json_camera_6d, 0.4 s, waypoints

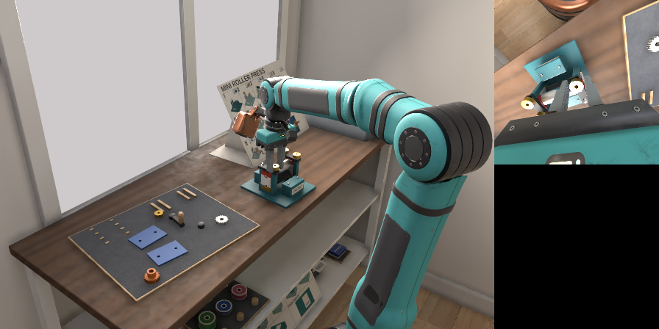R 82 4 1314, -1 88 47, -79 28 -54, 29. Camera 740, 2 -88 -47
{"arm": {"position": [0.082, 0.004, 1.314], "rotation": [0.613, 0.378, -0.694, -0.790, 0.284, -0.543], "gripper": 0.029}}

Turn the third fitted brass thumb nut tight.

{"arm": {"position": [0.082, 0.004, 1.315], "rotation": [0.993, -0.043, 0.111, 0.118, 0.472, -0.874], "gripper": 0.029}}
